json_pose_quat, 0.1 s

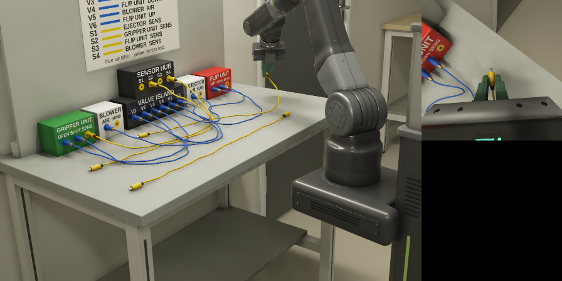R 629 -294 95, 31 -26 -91, -63 -77 0, 13. Base. Camera -733 1213 589, 70 -63 -35, -68 -73 -4
{"arm": {"position": [0.629, -0.294, 0.095], "rotation": [0.071, 0.921, -0.329, 0.195], "gripper": 0.013}, "base": [0.000, 0.000, 0.000]}

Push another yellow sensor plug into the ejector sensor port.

{"arm": {"position": [0.646, -0.253, 0.101], "rotation": [0.054, 0.945, -0.252, 0.200], "gripper": 0.000}}
